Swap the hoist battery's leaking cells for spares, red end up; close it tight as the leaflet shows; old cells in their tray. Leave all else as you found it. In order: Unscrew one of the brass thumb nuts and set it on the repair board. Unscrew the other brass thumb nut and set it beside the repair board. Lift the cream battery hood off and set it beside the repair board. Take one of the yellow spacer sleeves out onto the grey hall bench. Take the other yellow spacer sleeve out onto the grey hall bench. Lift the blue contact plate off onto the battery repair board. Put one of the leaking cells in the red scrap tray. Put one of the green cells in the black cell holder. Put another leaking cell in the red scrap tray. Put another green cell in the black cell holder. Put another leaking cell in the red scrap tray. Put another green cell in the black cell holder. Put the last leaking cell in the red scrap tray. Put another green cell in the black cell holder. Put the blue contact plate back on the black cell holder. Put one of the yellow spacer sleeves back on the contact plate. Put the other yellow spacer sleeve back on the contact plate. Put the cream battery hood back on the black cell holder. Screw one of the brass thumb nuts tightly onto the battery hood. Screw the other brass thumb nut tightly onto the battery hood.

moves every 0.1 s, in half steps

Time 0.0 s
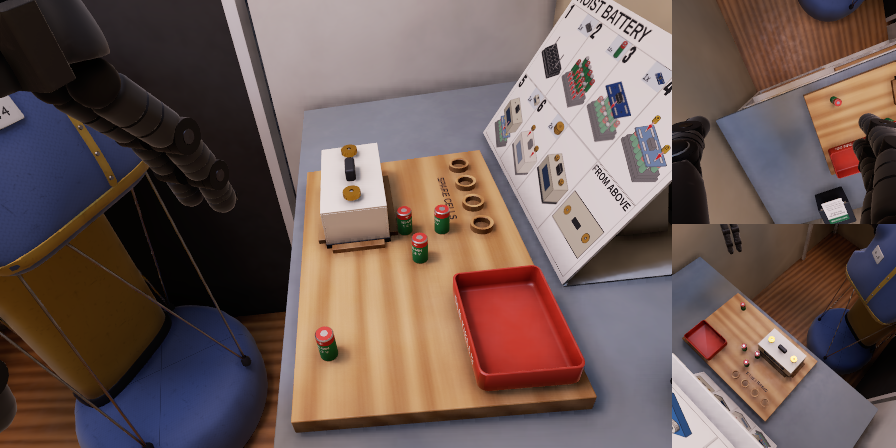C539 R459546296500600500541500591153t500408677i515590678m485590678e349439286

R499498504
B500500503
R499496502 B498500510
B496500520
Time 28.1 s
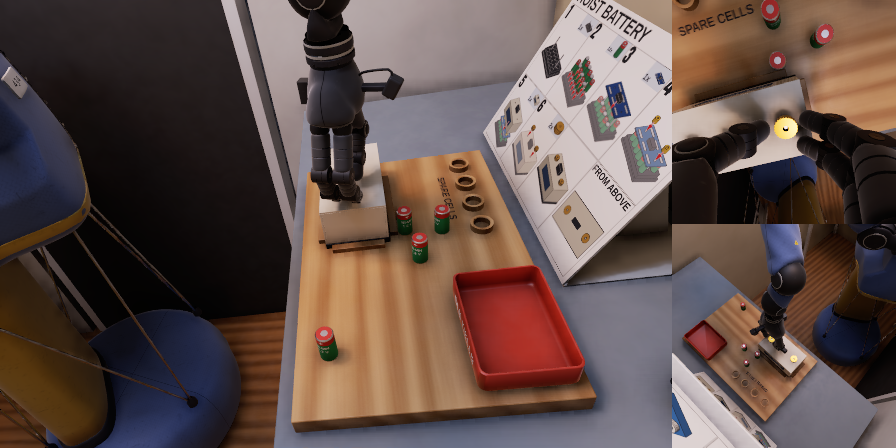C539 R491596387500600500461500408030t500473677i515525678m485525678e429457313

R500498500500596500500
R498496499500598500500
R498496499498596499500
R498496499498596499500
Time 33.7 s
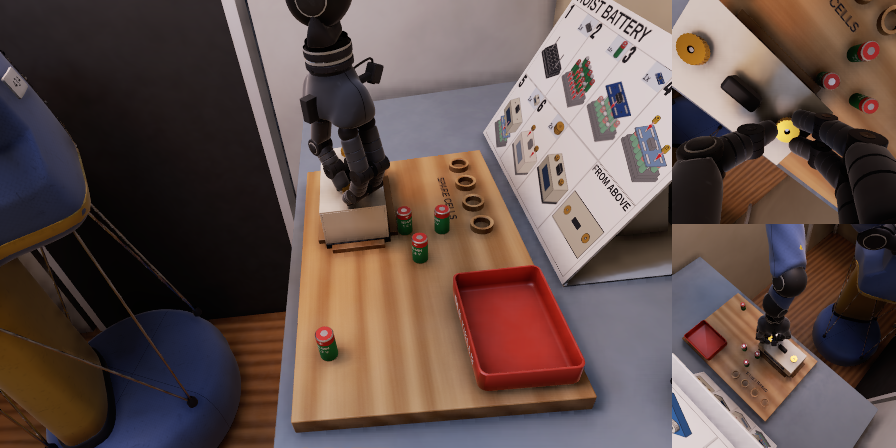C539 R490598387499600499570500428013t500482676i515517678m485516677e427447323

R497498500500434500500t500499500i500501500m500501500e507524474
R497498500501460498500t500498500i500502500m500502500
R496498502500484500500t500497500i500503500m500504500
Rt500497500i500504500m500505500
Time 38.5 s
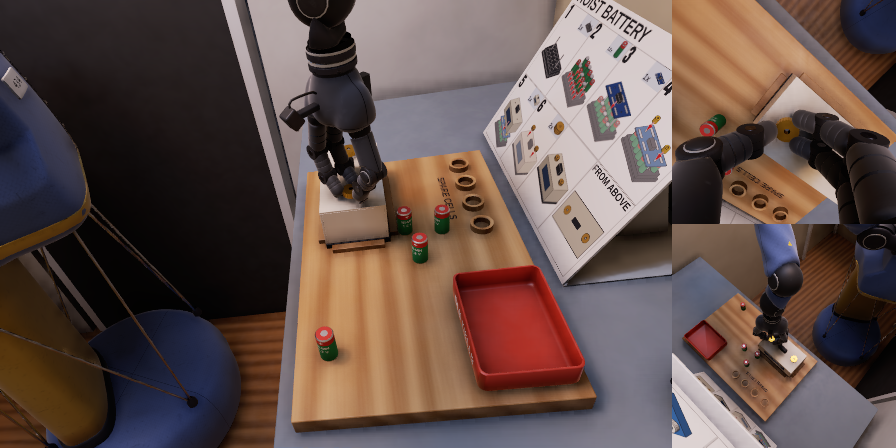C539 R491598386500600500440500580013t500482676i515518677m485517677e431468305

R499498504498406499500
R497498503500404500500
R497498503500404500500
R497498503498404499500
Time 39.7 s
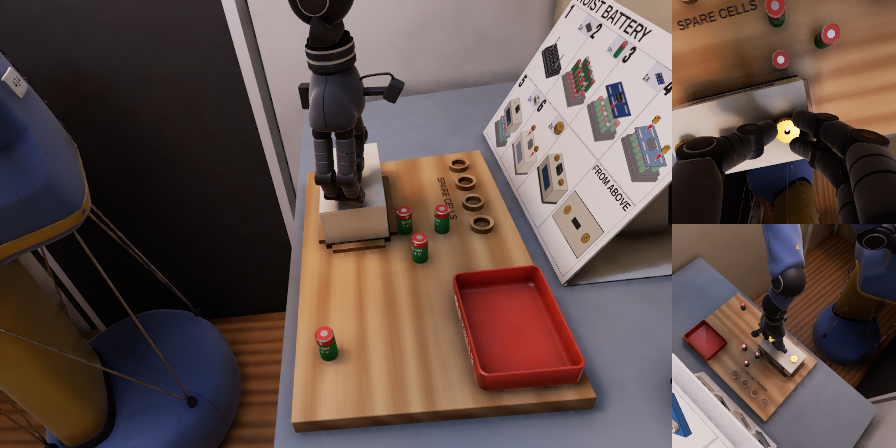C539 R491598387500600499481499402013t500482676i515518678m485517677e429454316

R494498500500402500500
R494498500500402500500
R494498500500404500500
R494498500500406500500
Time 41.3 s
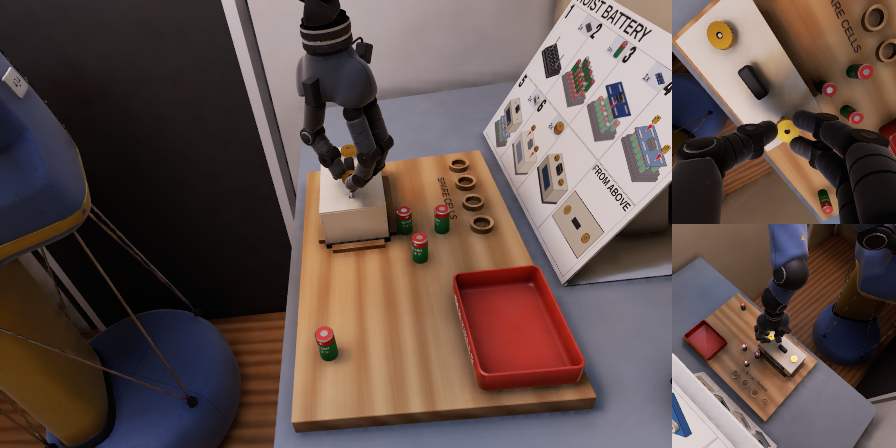C539 R491592386500600500575500434013t500482676i515518678m485517677e423446321

R525492487500590500500
R526500485500598500500
R526504485498602499500
R526504485498602499500t500505498i500494497
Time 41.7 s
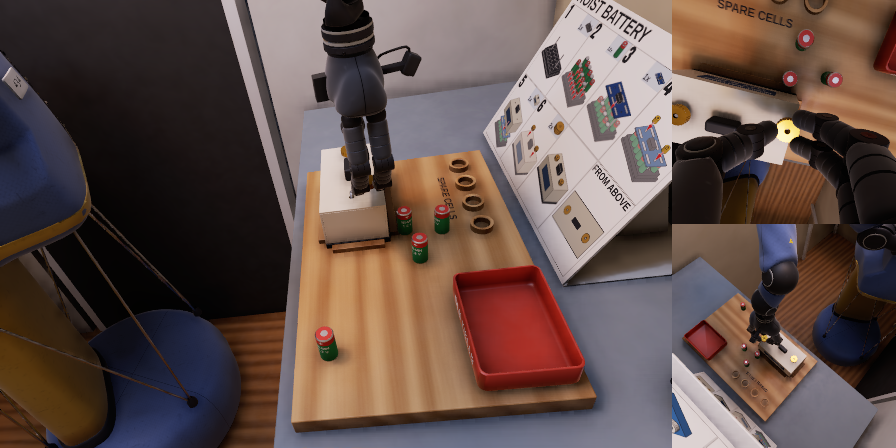C539 R498593383499600499510500401013t500482676i515518678m485517677e426452317

R525502487500602497500
R526502485500604497500
R526504485500604500500
R526504485500602500500
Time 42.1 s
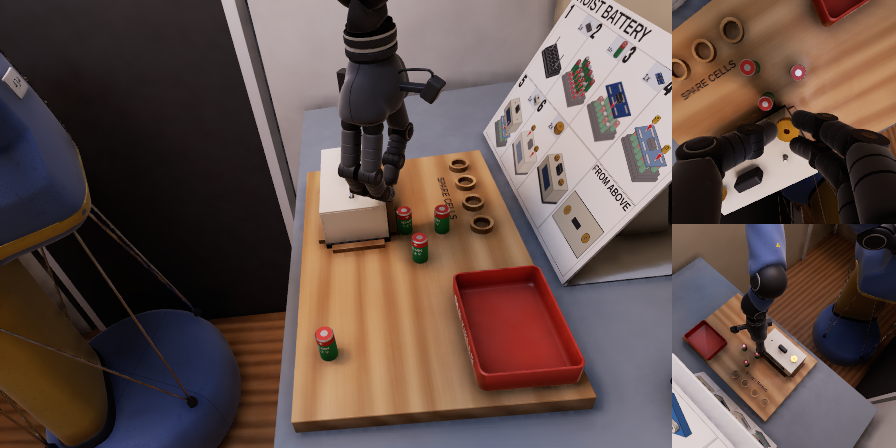C539 R504594379499600500437499423013t500482676i515517676m485517677e430459312

R526504485498602499500i500496499
R526504485498602499500
R524506484498602499500
R525508487500602497500
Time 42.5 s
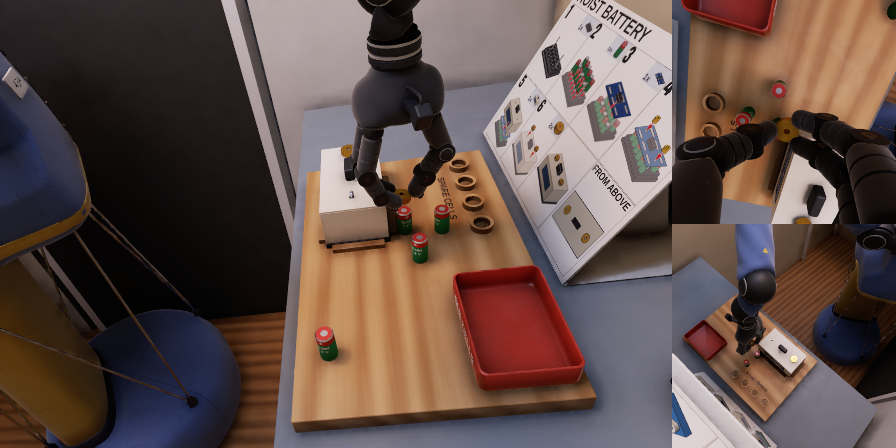C539 R510596376499600499401499489013t500482676i515517677m485517677e434466309

R526508485501602498500
R526508485500602500500
R526510485498604499500
R526512485498602499500
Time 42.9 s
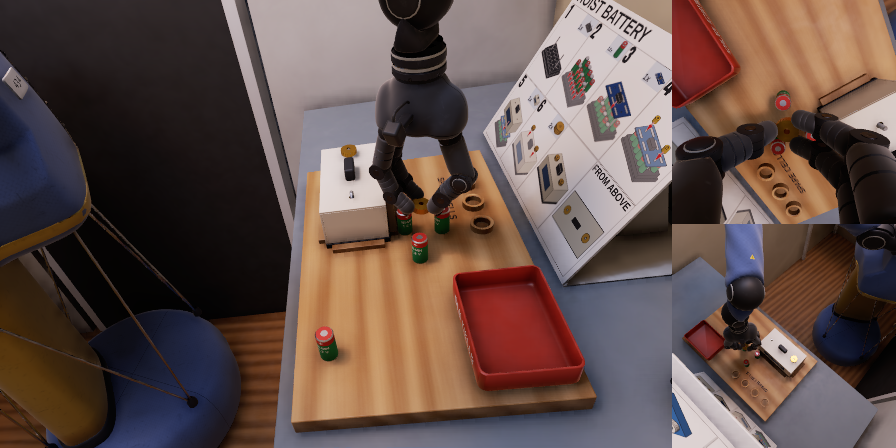C539 R516599372499600499422500563013t500482676i515517677m485517677e437474306

R526510485501602498500
R524510484500602500500
R526510485498602499500
R525512487498602499500
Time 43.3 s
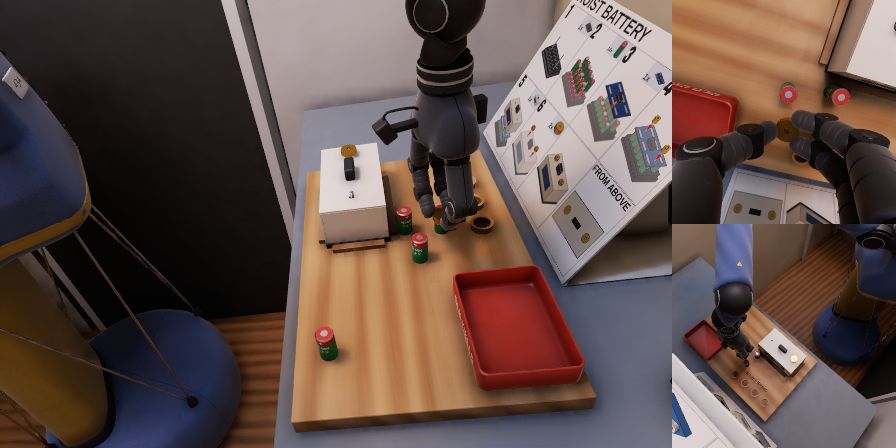C539 R522602369499600499488501599013t500482676i515517677m485517677e441481304

R525516487501604498500
R526524485501602498500
R526528485498598499500
R519536487498578499500e519516509
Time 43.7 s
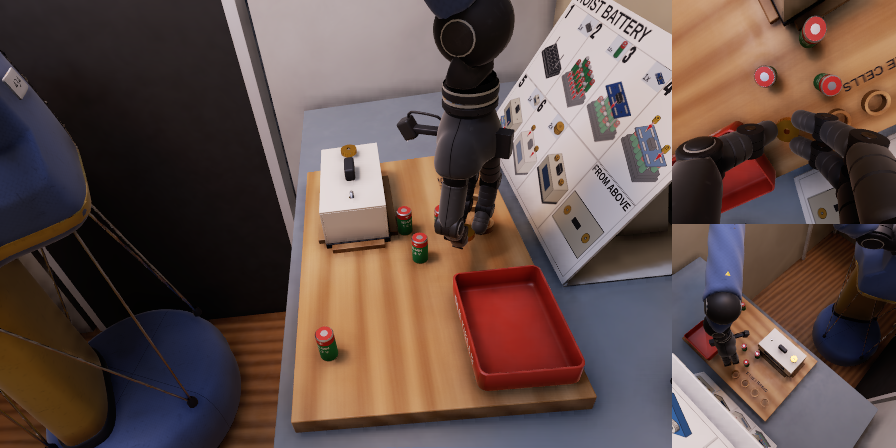C539 R528608366499600499558501581013t500482676i515517677m485517677e445488304

R511542494501552498500t500504499i500497499m500497499e515508510
R503538497501526498500t500502500i500499500m500499500
R498530499t500499500i500501500m500501500
R497514500t500498500i500502500m500502500
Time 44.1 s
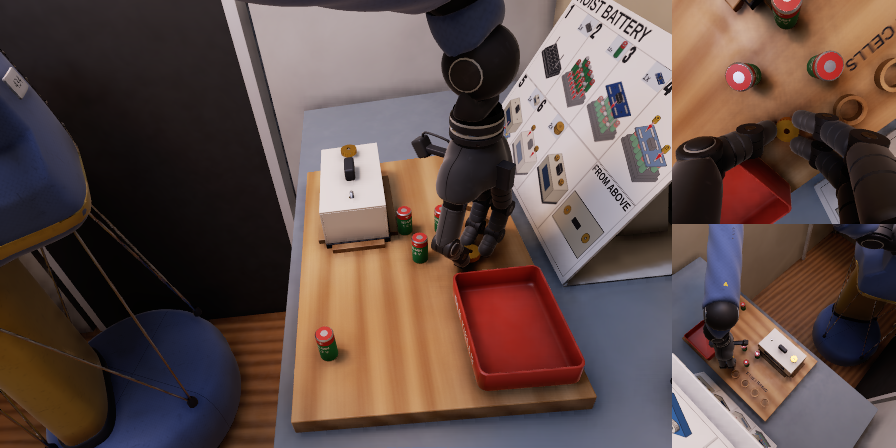C539 R530617365499600500572501570015t500481676i515518677m485518677e447490305

Rt500497500i500503500m500504500
Rt500496500i500504500m500504500
hold
hold
Rt500498500i500502500m500502500
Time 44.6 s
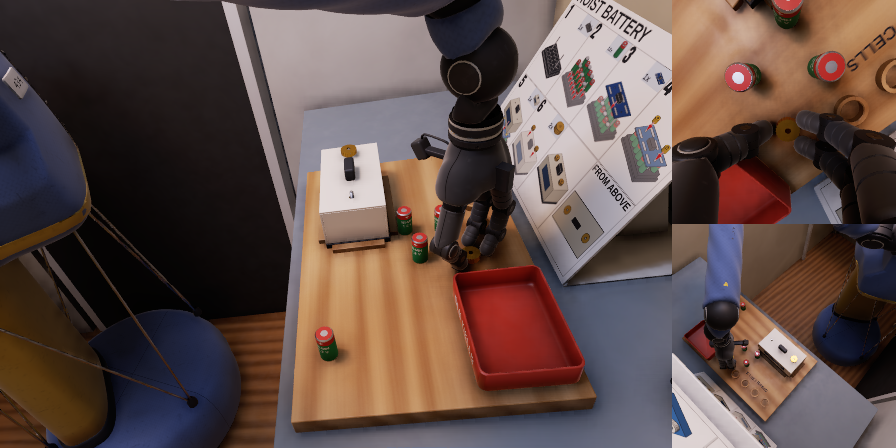C539 R530617365500600500571500570023t500476676i515522677m485522677e447490305

R497494500t500497500i500503500m500503500
R497472500i500503501
R495446503500502500500m500502501
R478430526500508500500
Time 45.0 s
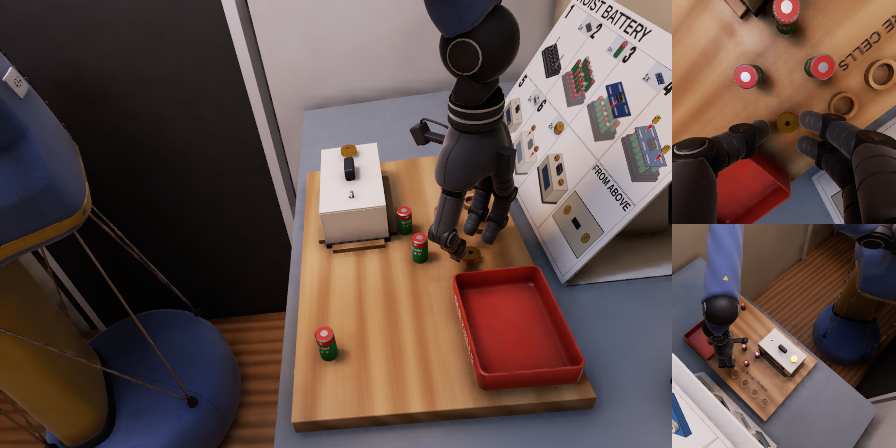C539 R529609366500600500572500569029t500474676i515525678m485525678e446488304

R457428553500516500500e488454516
R440436575498522499500e489438531
R428448589499526502500e495452530
R422458593500528503500e500472524
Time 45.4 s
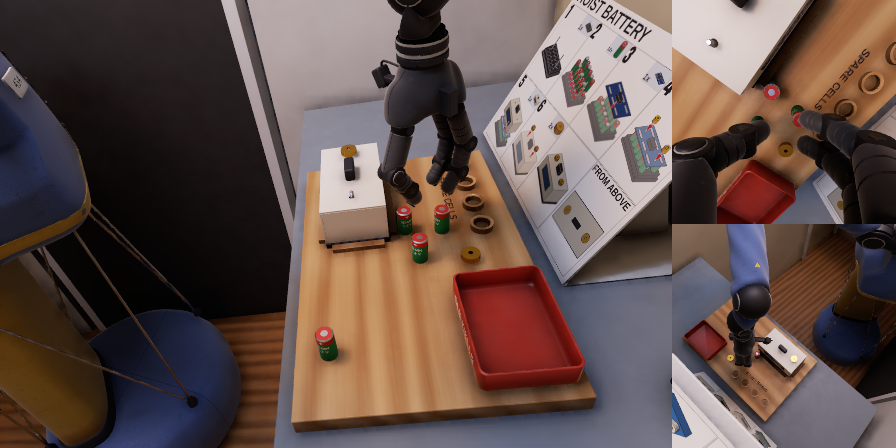C539 R516597383500600499583500555029t500474676i515525678m485525678e442477309

R424460593502530501500
R422462596502530501500
R419468599502530501500
R422480596502528501500
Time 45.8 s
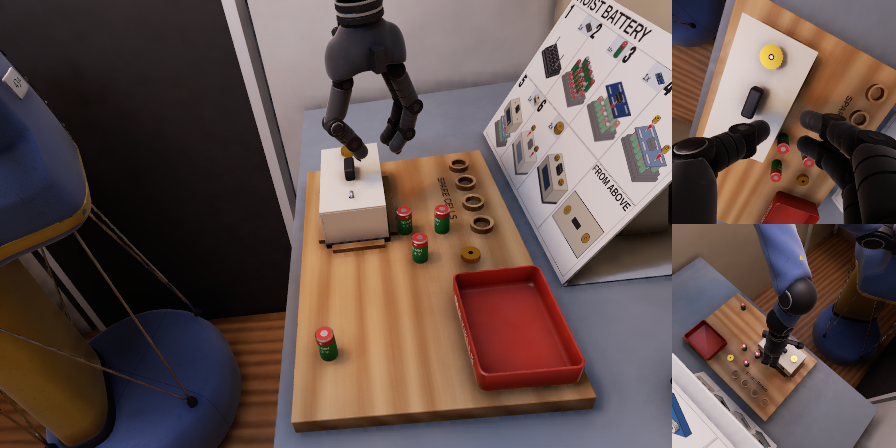C539 R500590403501600498594500535029t500474676i515525678m485525678e443469316

R428494589503526503500
R444504568503522503500
R463508542503514503500
R482506521
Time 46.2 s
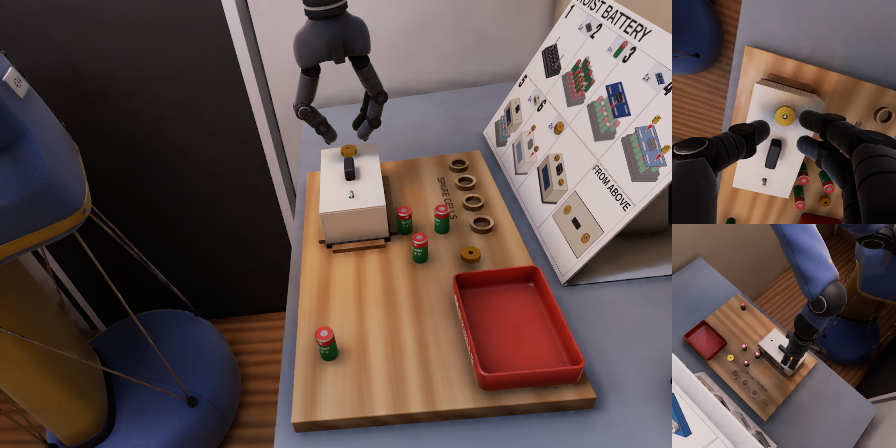C539 R490591416500600499598500522029t500474676i515525678m485525678e446466324

R491502508502502501500
hold
hold
R499510502t500499500m500499500
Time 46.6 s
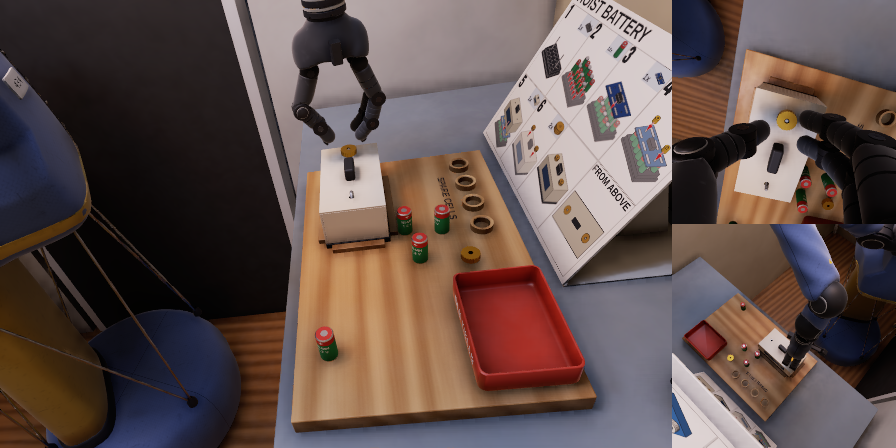C539 R490592416500600499598500522029t500474676i515525678m485525678e447466324

R499522502t500500501i500499500
R499526502
R497522500503500500500t500501500
R497520500
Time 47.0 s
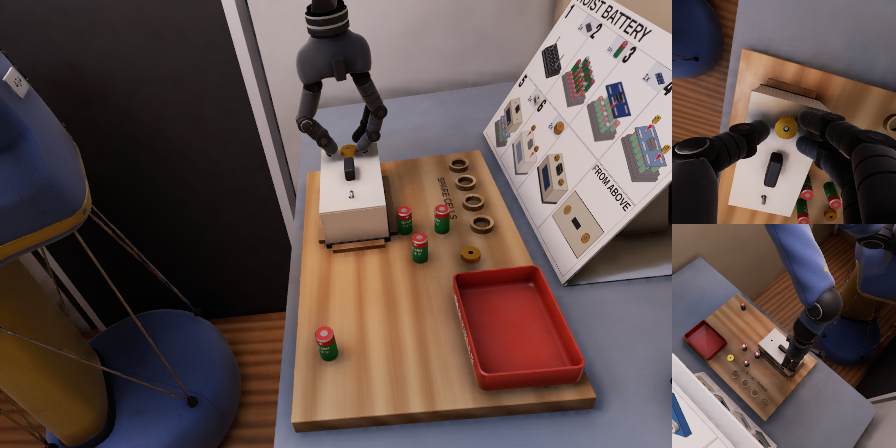C539 R490598416499600500598501522028t500474677i515524678m485525678e449469324

R497514500
R497506500
hold
R497500500t500504500i500496500m500496500
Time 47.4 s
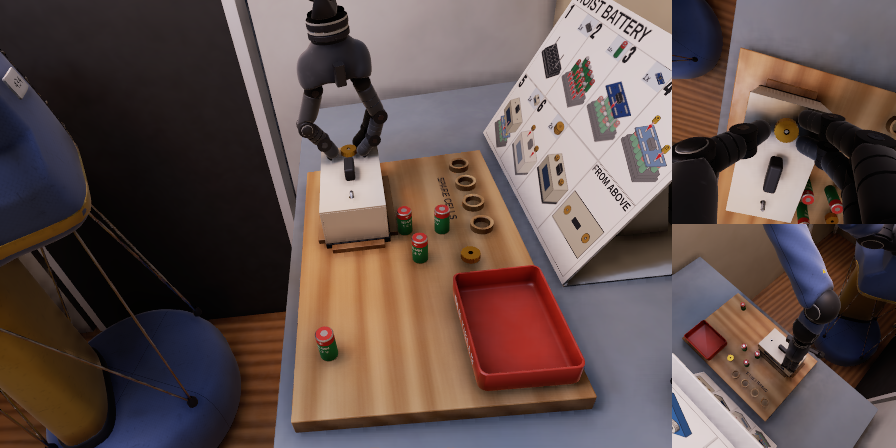C539 R490599416500600500598500522028t500474676i515524678m485524678e450470324

Ri500495500m500495500
Rt500504500m500495500
Rt500504500i500495500m500495500
Rt500502500i500498500m500498500
Rt500507497i500494498m500494498
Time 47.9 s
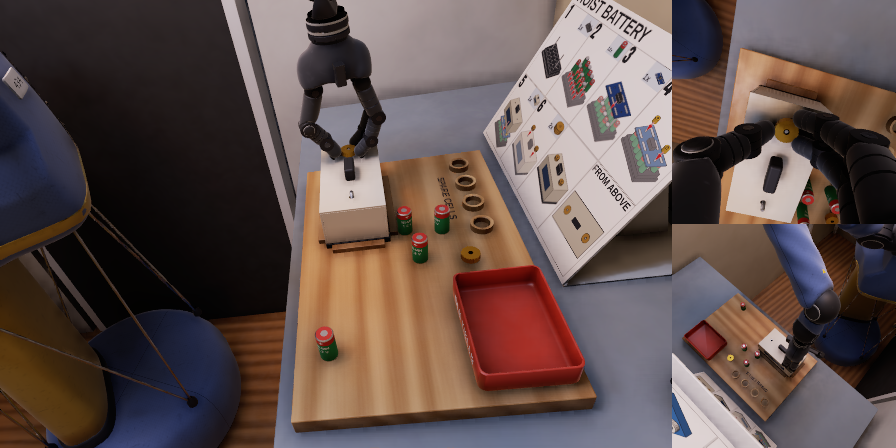C539 R490599416500600500598500522018t500479676i515518678m485519678e450470324

Rt500512495i500491496m500491496
Rt500513495i500490496m500489496
hold
hold
R497498500498476499500
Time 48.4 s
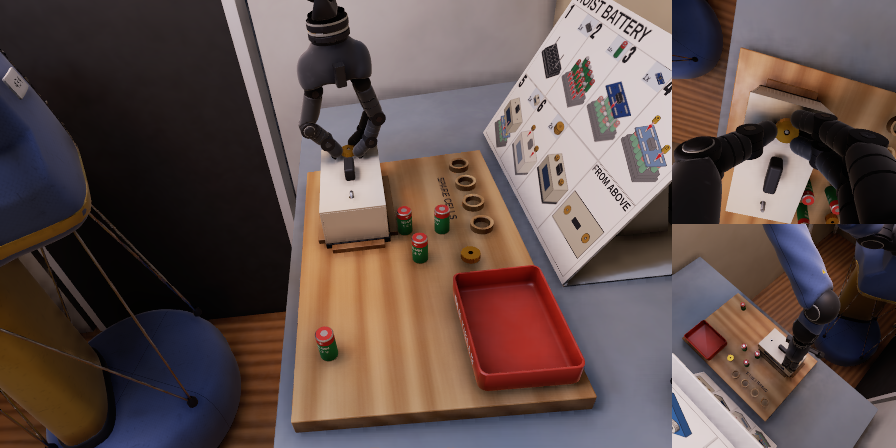C539 R490599416500600500598500522013t500481675i515516677m485518677e450470324

R498498499498448499500
R498498499500428500500
R500498500500414500500e500500497
R500498500500406500500
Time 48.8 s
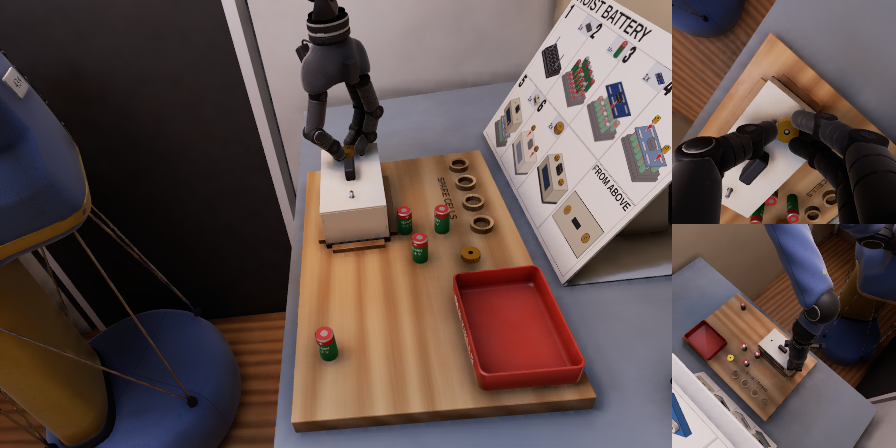C539 R490599416499600500575500567012t500482675i515516677m485516677e449468325

R500498500500406500500
R500498500501406498500
R500498500501406498500
R500498500498406499500
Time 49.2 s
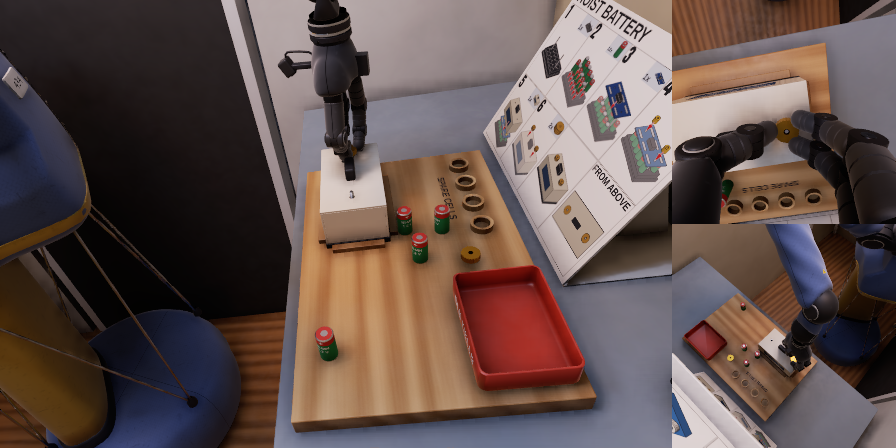C539 R490599416499600500513500599012t500482675i515516677m485516677e448465326

R500498503498406499500
R500498503500408500500
R500498503501406498500
R500498503501404498500
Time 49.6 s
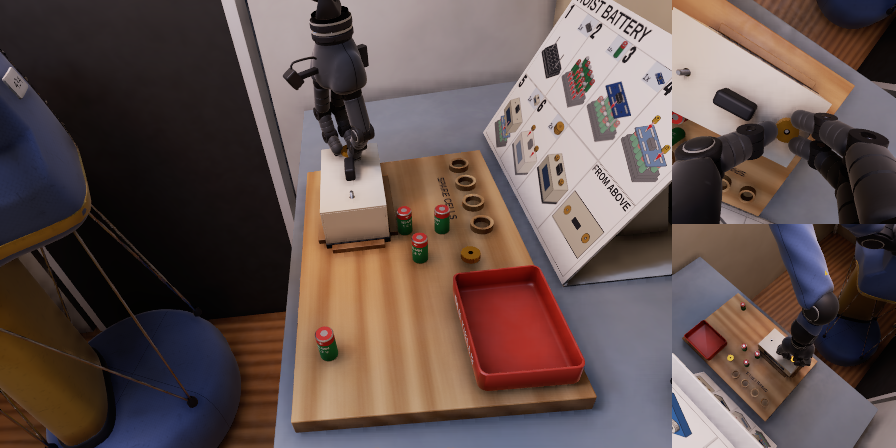C539 R491599416500600500445500584012t500482675i515516677m485516677e447461329

R500498503500404500500
R499498504500404500500
R499498504498404499500
R499498504501402498500
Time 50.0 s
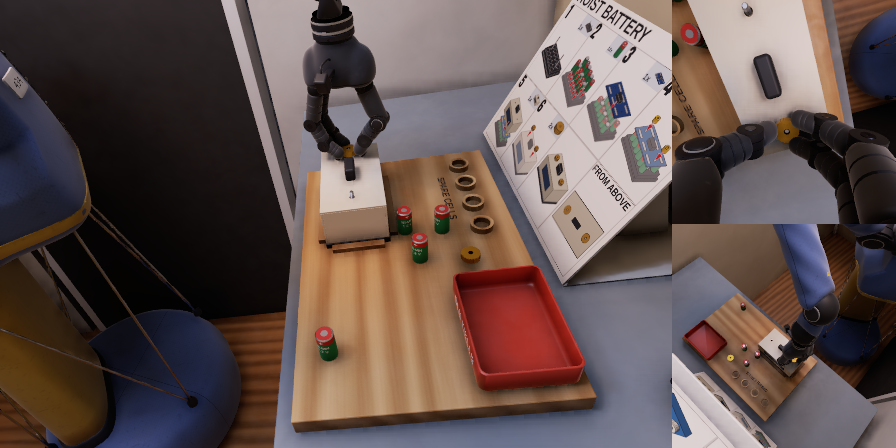C539 R491599416499600500406499534012t500482675i515516677m485516677e445456333

R498498506501402498500
R496498505500404500500
R496498505500404500500
R496498505500404500500
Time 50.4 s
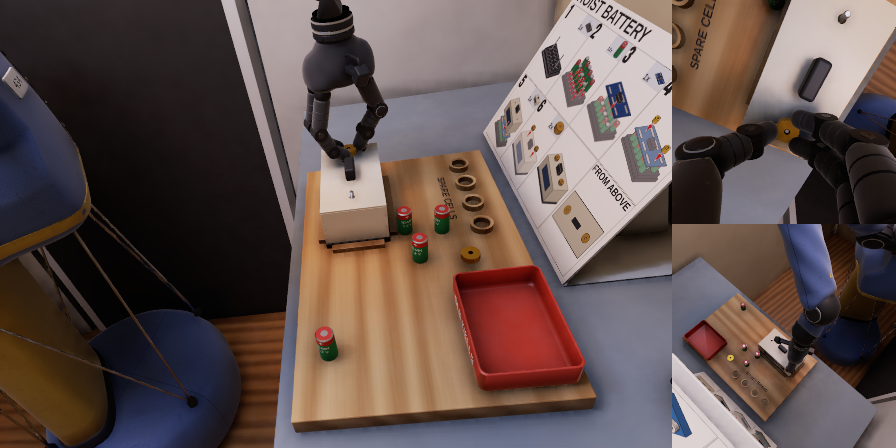C539 R491599417499600500411499454012t500482675i515517677m485516677e444452337

R495498503501402498500
R495498503501404498500
R495498503500402500500
R496504502500400500500
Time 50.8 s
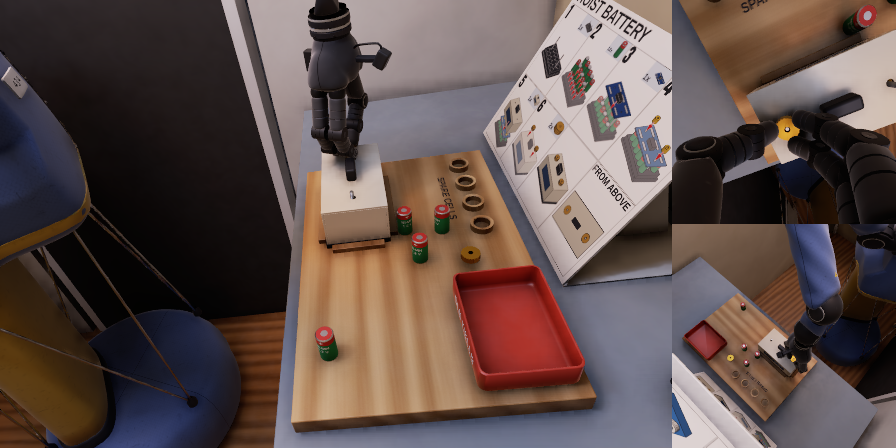C539 R491598417500600499465499406011t500483675i515518677m485515677e442447342

R497504500503402500500
R496502499503402500500
R496502499503402500500i500488496m500493498
R497502500502402501500
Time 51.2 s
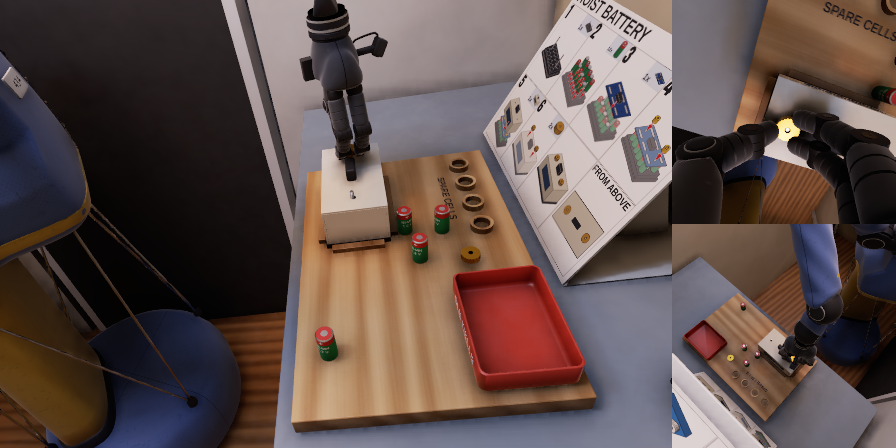C539 R490598417500600499538499407011t500483675i515518677m485515676e440444345

R497502500500402500500
R497504500503404500500t500508497i500490496m500496498e499496504
R497502500503416500500t500503499i500496499m500498499e512522471
R497500500503432500500t500499500i500501500m500499500e526554440
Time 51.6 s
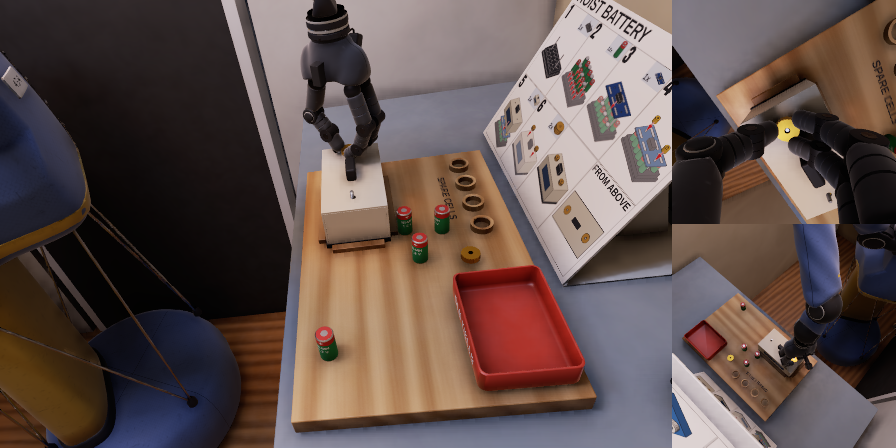C539 R490598417500600500588500453012t500483675i515518677m485516677e439442346

R497502500500458500500t500498500i500502500m500501500e525550450
Rt500497500i500503500m500503500
Rt500497500i500504500m500504500
Rt500494501i500506501m500507501
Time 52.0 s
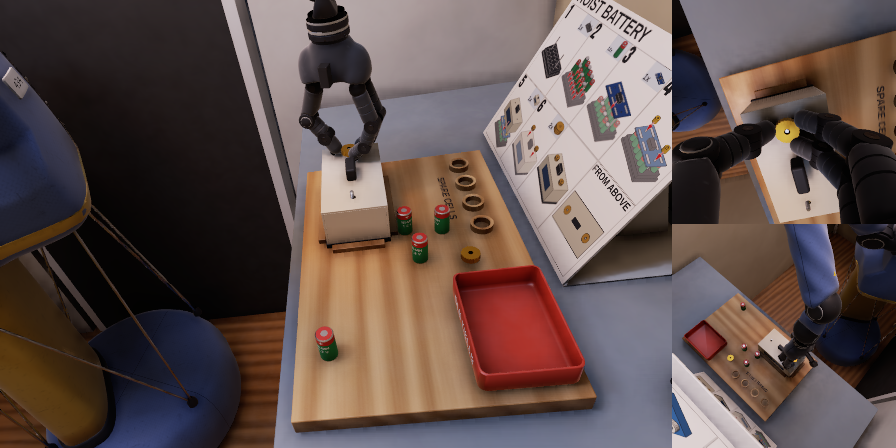C539 R490599417500600500596500471018t500479675i515520677m485519677e441448341

Rt500494501i500507501m500508501
R500496500500518500500i500506501m500508501e516534469
R500496500500542500500t500496501i500505501m500504501e523548459
R500496500500568500500t500499500i500501500m500501500
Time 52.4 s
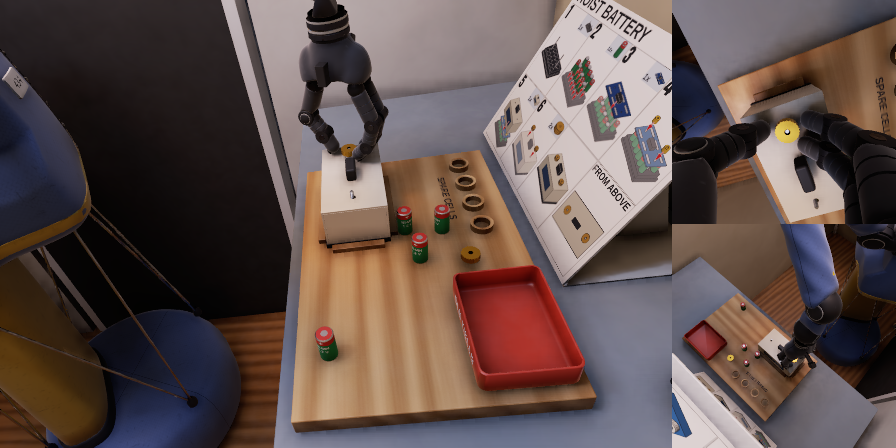C539 R490599417500600500590500457031t500474676i515527678m485527678e443453336

R499492502500588500500
R499490504500596500500t500503499i500497499m500498499
R499488502500596500500t500506499i500494499m500495499
R497490500500598500500t500509498i500492498m500491498
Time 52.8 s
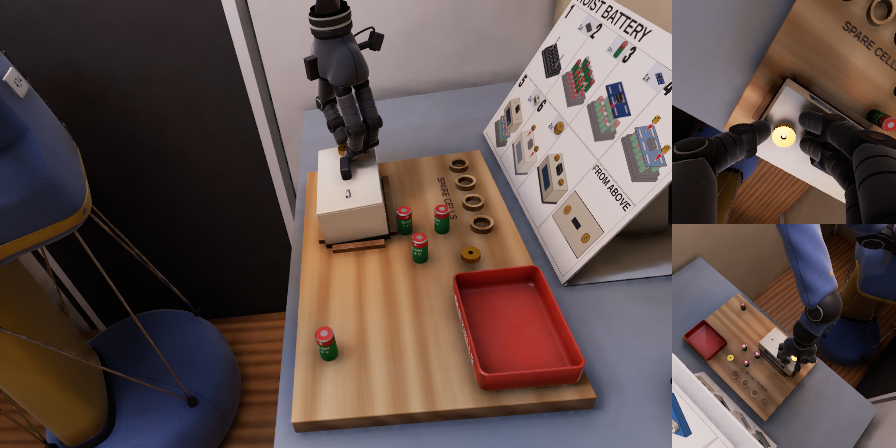C539 R491597417500600500542500409028t500475676i515522676m485529678e445456333

R493496499500598500500t500507498
R492502501500598500500t500495502i500510504m500496500e514528483
R494502500500600500500t500492502
R500498500500600500500i500507502
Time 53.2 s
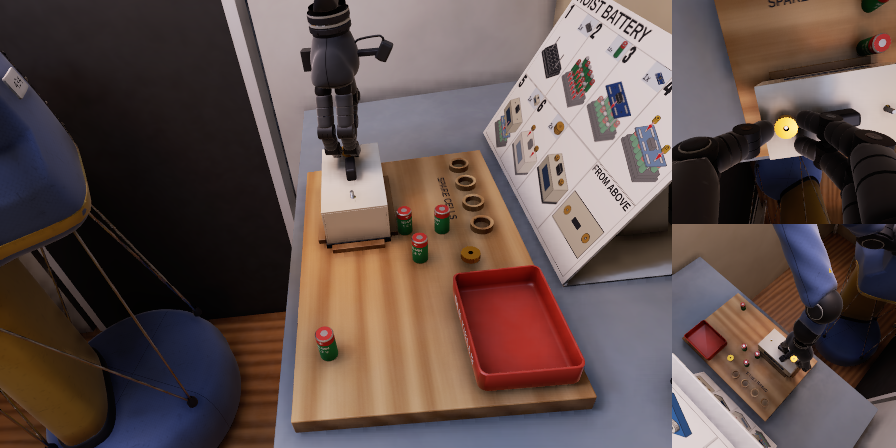C539 R491597417500600500470500404025t500476676i515524678m485524678e446460330

R500498500500598500500
R498498499500598500500
R498496499500596500500e510526482
R498496499500598500500
